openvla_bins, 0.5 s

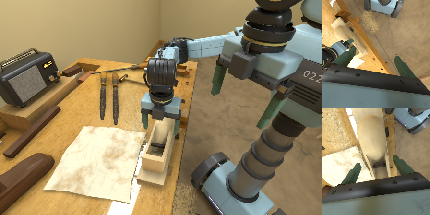R -2 68 558, -2 77 64, 97 17 -17, 92. L 159 -8 346, -2 76 65, 52 56 -64, 110. Camera 517, 2 -76 -65

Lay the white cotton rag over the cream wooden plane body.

63 119 142 127 206 193 101 128 128 128 128 128 128 255
